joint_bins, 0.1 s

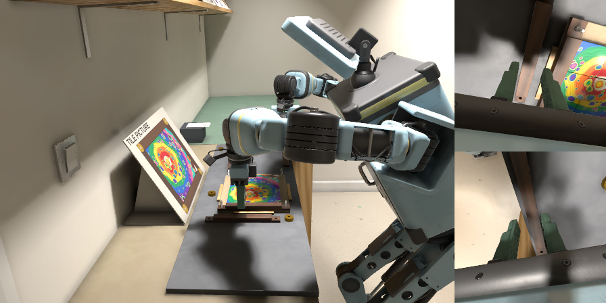R joints 116 82 -72 138 100 -100 -31, 334 -340 108, 0 0 -100, 100 -3 0, 32. L joints 141 41 -111 109 -77 78 65, 483 188 79, 0 0 -100, 1 -100 0, 33. Torso joints 375. Base. Camera 410 1130 558, 11 -94 -33, -99 -9 -5

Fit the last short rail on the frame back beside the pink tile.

128 128 128 128 128 128 128 74 125 128 127 129 125 125 129 76 128 128 128 128
